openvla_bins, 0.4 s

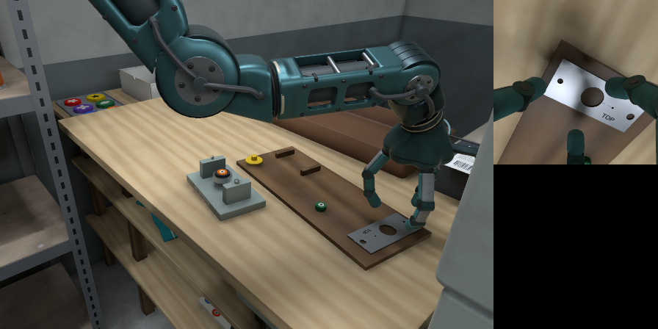R 257 69 625, -2 88 48, -85 24 -47, 64, tips 0 -40 152, 35 20 152, -35 20 153. Base. Camera 407, 2 -88 -48

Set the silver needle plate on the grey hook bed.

128 139 134 128 128 128 111 128 128 128 128 128 128 128 128 128 128 128 128
